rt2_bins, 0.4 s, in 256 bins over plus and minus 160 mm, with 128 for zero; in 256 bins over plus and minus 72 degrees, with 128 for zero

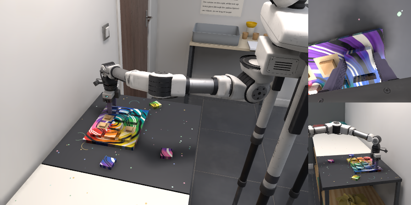R 869 -93 33, 0 -1 -100, 1 -100 1, 55. Base. Camera 439 933 749, 17 -84 -52, -98 -21 3

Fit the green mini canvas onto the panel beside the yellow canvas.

0 119 122 151 128 128 124 128 128 128 128
